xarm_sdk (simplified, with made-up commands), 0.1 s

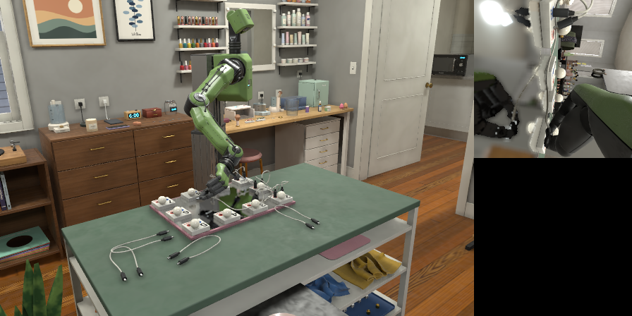R 175 -791 889, -63 -59 -50, 64 -76 11, 1, tips 14 35 124, 16 58 126, 7 45 65, -10 42 58. Base. Camera 673 -1953 1415, -29 91 -29, 95 30 -2
arm.set_servo_cartesian([174.6, -791.3, 889.1, 167.9, 59.0, 29.3])
arm.set_gripper_position(7)
arm.move_thumb(13.8, 35.4, 124.0)
arm.move_index(16.2, 57.6, 126.3)
arm.move_middle(6.7, 44.7, 65.4)
arm.move_ring(-9.8, 41.8, 57.6)
base.move(0.0, 0.0, 0.0)

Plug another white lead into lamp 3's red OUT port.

arm.set_servo_cartesian([178.5, -790.8, 900.6, 166.4, 60.3, 27.8])
arm.set_gripper_position(2)
arm.move_thumb(14.8, 41.9, 122.1)
arm.move_index(16.4, 50.1, 124.0)
arm.move_middle(6.7, 44.8, 65.6)
arm.move_ring(-9.8, 41.8, 57.7)
